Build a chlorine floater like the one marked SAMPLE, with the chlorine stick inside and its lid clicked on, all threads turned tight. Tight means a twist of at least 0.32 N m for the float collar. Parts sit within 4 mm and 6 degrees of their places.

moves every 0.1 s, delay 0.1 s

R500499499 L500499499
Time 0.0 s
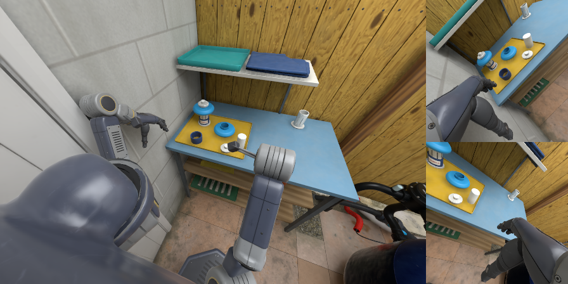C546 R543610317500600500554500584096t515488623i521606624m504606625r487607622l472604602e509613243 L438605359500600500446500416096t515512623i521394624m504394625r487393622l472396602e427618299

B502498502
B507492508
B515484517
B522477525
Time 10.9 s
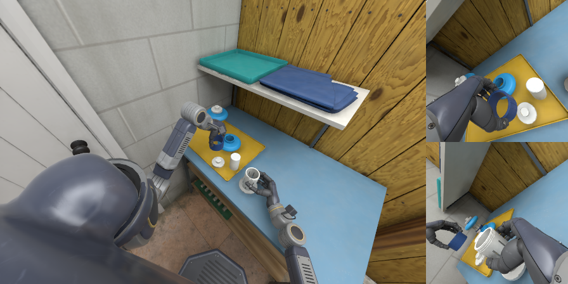C546 R543642328423509563563500578053t515513624i521581626m504581626r487581621l473577609e555634199 L507620366500600501434500425064t515492625i521413625m504412625r488418622l472416609e447620308

Rt500499500i500501500m500501500r500501500l500502500 L535494461500517499500e508499503
Rt500498500i500503500m500503500r500503500l500503500 L535494460499517500500e508497506
Rt500498500i500504500m500504500r500504500l500505500 L534494461499516500500e511497507
Rt501493500i500507500m500507500r500507500l500509500 L535494461500516500500e514497508
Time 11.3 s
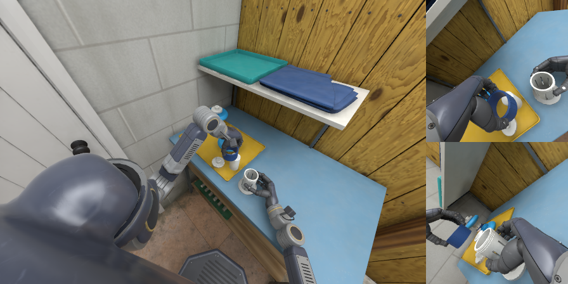C546 R543643328422508562563499578059t515510624i521583626m504583626r487583621l473579609e555634199 L522618349500600500417500444064t515492624i521413625m504412625r488418622l472416609e450620309

R504498496499500499500t500486500i500514500m500514500r500514500l500514498 L534494461500516500500e515496509
R512495489498500498500t500487500i500513500m500513500l500514497 L533495462500516499500
R521493481498500497500i500507500m500508500r500508500e523494482 L529498467500515499500
R530490474497500496500r500503500l500505498 L521503476500513500500
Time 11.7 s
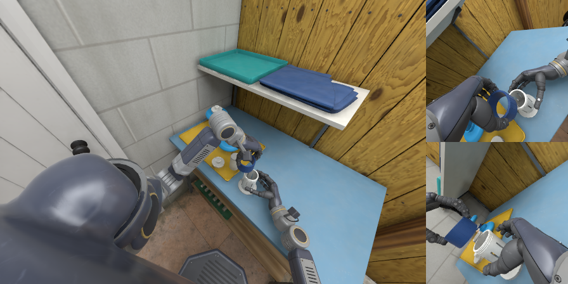C546 R546641325423511562563500578087t515496625i521598626m504598626r487597621l472595607e557633197 L536616333501600500406501466064t515492624i521413625m504412625r488418622l472416609e457618312

R534488472496500496500 L512506486500509500500
R534488472496500496500 L505506493499505500500
R528489475497500496500t500501500e523486478
R520492482498500497500e517489484 L499501499
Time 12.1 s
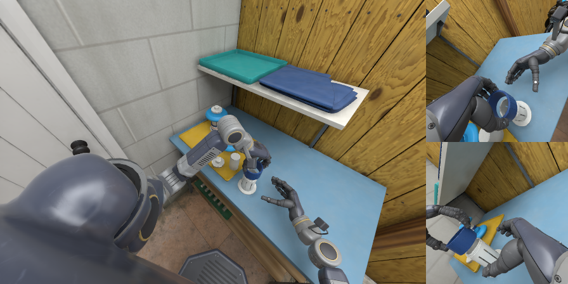C546 R560637314424519562563500578089t515495625i521598626m504599626r487599622l472598606e570628186 L541618328500600500403500477064t515492624i521413625m504412625r488418622l472416609e459619313

R513495489499500498500l500501500 L499500500500500499500
R507497493
R503498496
hold
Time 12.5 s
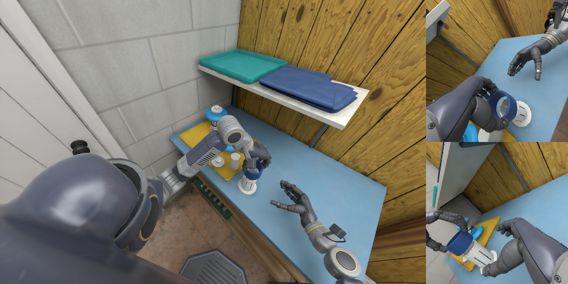C546 R566635309424522561563500578088t515496625i521598626m504599626r487599622l472598606e574624181 L541618328501600500403501477064t515492624i521413625m504412625r488418622l472416609e459619312

hold
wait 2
Lt503467494m500511499
R498499500 L498500499
hold
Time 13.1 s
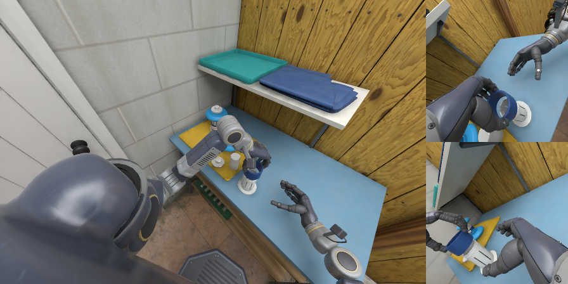C546 R566635309424522561563500578088t515496625i521598626m504599626r487599622l472597606e574624181 L541618328501600500403501477064t515492624i521413625m504412625r488418622l472416609e459619312

hold
hold
L500506500t501469495i499519499m501510499r500502500
L500512501
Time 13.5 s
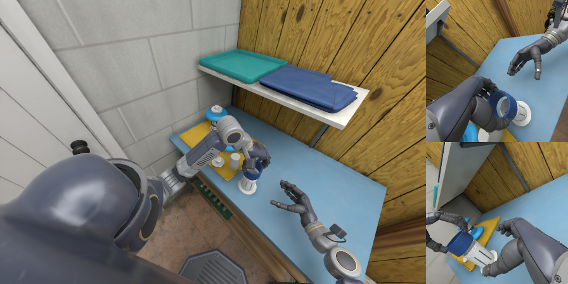C546 R565635310424522561563500578088t515496625i521598626m504599626r487599622l472597606e574624181 L541619328501600500403501477064t516492624i521413625m504412625r488418622l472416609e459619312

L499517500
L499520499
L500529499
L500537500t501468495i499520498
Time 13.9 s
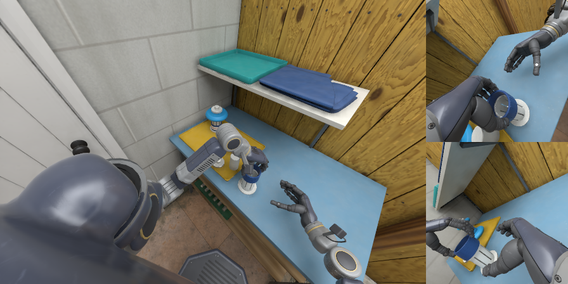C546 R565635310424522561563500578088t515496625i521598626m504599626r487599622l472597606e574624181 L541627329501600500403501477064t516492625i521413626m504412625r487418622l472416609e457623307

L499538499
L499534499
L500526499e496506484
L499518500t500475497i499515499m500508499
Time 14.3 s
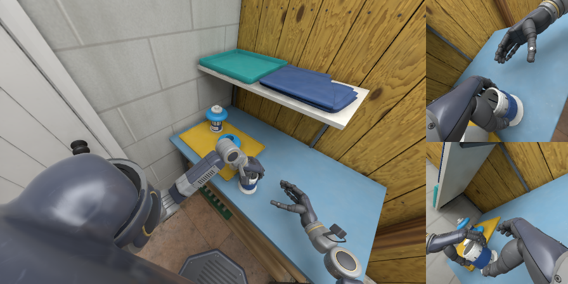C546 R565635310424522561563500578088t515496625i521598626m504599626r487599622l472597606e574624181 L541643329501600499403500477064t516492625i521413626m504412625r487418622l472416609e455629295

L499508500t500492500i500505500m500503500r500501500
Lt500501500i500499500m500499500r500499500l500499500
Lt500502500i500498500m500498500r500497500l500497500
L499499499t500502500i500496500m500496500r500496500l500496500
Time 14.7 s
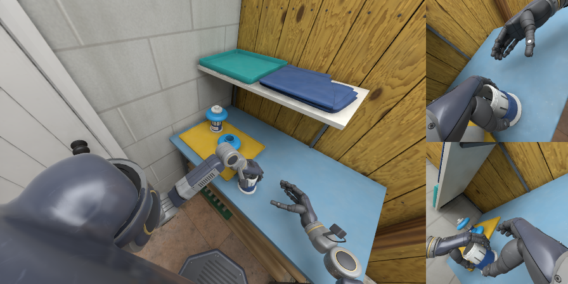C546 R565635310424522561563500578088t515496625i521598626m504599626r487599622l472597606e574624181 L541646329501600500403501477068t516494625i521412626m504411625r487417622l472416609e454630292

Lt500503500i500496500m500496500r500495500l500496500
Lt500511500i500491500m500491500r500487500l500489497
Lt499509500i500494500m500495500
Lt499505500i500497500
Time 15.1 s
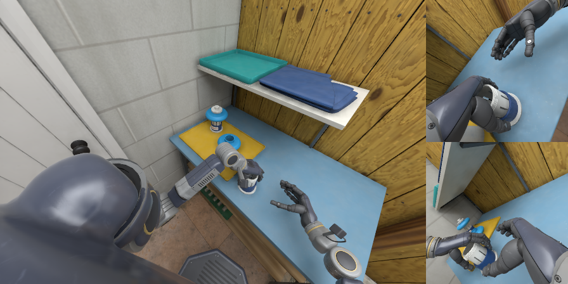C546 R565635310424522561563500578088t515496625i521598626m504599626r487599622l472597606e574624181 L541646329501600500403501477083t516502625i521404626m504404626r487407622l472406607e454630292

hold
Lt500499500
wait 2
L499487499
L499473499
L500461499500499500500
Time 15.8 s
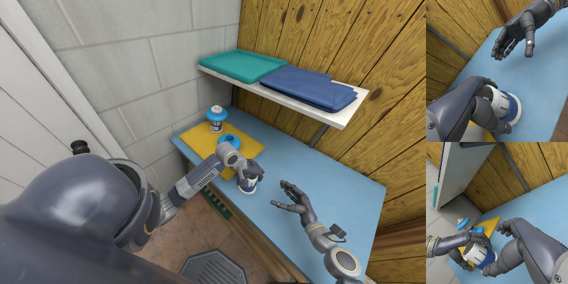C546 R565635310424522561563500578088t515496625i521598626m504599626r487599622l472597606e574624181 L541646329501600500403500477086t515503625i521403626m504403625r487403622l472402606e454629293

L499456502500498500500t500497500i500503500m500504500r500503500l500503501
L494458511500497500500t500489500i500511500m500512500r500511500l500510503
L488467522500495500500i500511500r500511500
L482483534500493500500t500496500i500501500m500501500r500505500l500503501
